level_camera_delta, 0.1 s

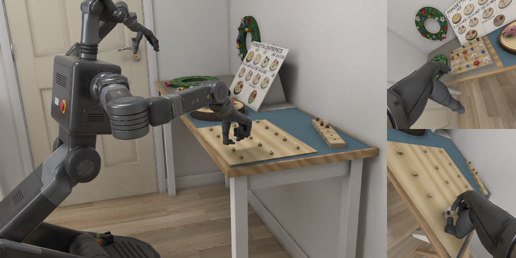R 114 466 1279, 0 100 0, 77 0 64, 10, tips 17 28 106, 18 63 108, 7 44 67, -10 41 60, -22 40 54. L -243 236 2044, 0 100 0, -85 0 -52, 96, tips 15 12 123, 21 -106 124, 4 -106 125, -13 -107 122, -28 -104 102. Base. Camera 501, -2 30 95, 100 5 0

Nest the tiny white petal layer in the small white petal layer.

R499491500500500500497t500500499i500497499m500500500r500500500l500500500 L500500500500500500500 B500500500
